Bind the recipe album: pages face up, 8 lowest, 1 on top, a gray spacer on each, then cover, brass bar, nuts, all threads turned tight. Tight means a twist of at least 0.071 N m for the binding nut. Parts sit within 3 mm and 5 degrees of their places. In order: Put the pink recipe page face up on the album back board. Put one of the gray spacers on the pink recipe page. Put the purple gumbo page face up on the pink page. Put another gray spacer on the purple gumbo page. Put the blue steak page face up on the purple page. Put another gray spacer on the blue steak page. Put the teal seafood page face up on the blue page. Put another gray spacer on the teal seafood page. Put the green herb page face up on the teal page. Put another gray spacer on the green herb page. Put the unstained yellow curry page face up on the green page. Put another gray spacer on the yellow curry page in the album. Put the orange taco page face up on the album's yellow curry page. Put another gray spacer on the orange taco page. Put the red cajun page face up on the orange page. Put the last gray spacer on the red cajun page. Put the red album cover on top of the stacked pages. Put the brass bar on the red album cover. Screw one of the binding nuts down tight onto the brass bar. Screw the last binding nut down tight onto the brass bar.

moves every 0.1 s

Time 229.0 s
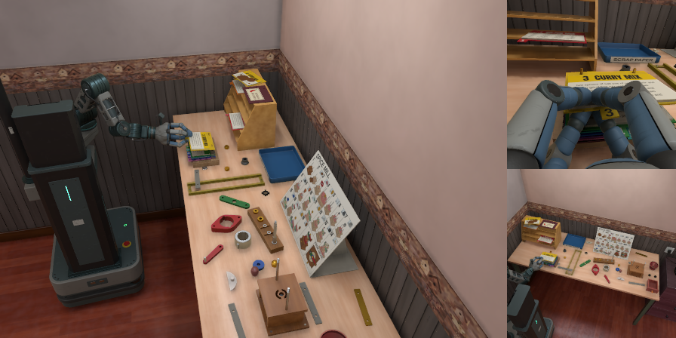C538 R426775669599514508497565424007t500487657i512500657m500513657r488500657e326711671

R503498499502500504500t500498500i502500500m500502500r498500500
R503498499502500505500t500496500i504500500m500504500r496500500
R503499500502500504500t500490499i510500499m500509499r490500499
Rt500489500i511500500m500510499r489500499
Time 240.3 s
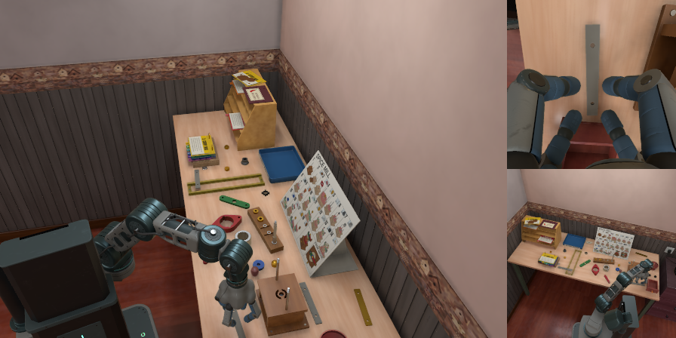C538 R493778429500600500590500456043t500469658i531500658m500531657r469500657e428711461

R501507500
R502516499
R502523499500499501500
R501525498
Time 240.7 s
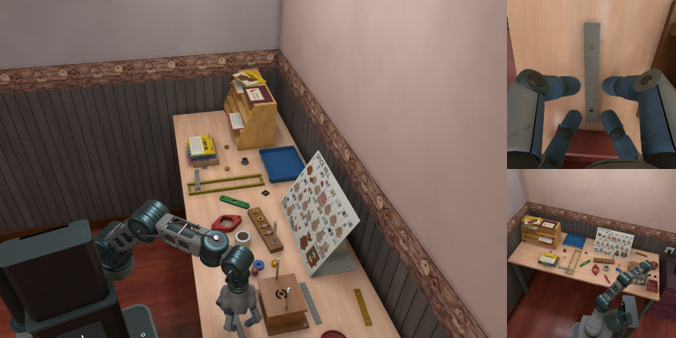C538 R494785428499600500590501456043t500469658i531500658m500531657r469500657e429712460

R501523499
R501518500
R500512500
R500508500
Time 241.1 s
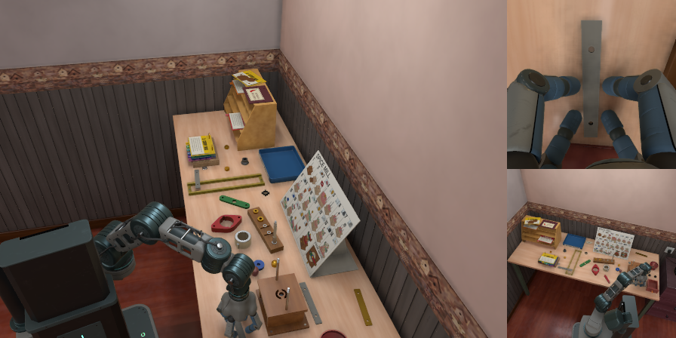C538 R494792428499600500590501456043t500469658i531500658m500531657r469500657e431714460

hold
R500501500
Rt500505500i495500500m500496500r504500500
hold
Rt500505500i495500500m500496500r504500500
